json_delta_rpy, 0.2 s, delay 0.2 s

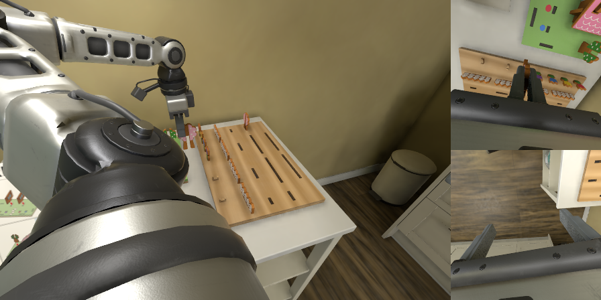R 401 46 347, 0 0 -100, 0 100 0, 110. L 175 567 199, 0 0 -100, 15 99 0, 7. Base. Head 64 39. Camera 78 77 520, 34 70 -63, 90 -44 0

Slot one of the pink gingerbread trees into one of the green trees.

{"left": {"position": {"x": -24.2, "y": 19.3, "z": 3.6}, "rotation": {"roll": -0.1, "pitch": -0.2, "yaw": 8.5}, "grip": 0.00}}
